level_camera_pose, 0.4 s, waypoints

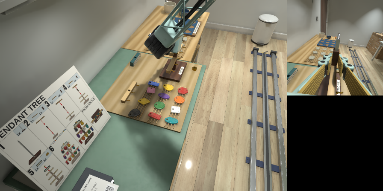R 171 560 1052, 33 37 87, 93 0 -36, 21. Base. Camera 1656, 0 68 73, 100 0 0
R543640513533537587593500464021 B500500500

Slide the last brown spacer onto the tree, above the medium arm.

R543640513533538586593500464035
